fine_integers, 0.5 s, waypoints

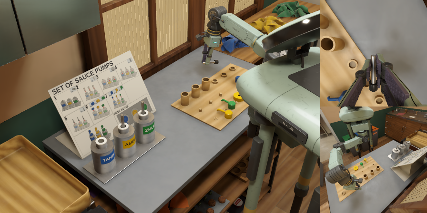R 822 -178 101, 5 15 -99, 96 -28 1, 10. Base. Camera -486 831 1042, 70 -39 -60, -50 -86 -3
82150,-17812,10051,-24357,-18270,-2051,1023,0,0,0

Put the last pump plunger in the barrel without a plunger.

81114,-15857,16827,-24474,-10881,-9685,1,-19,-17,1
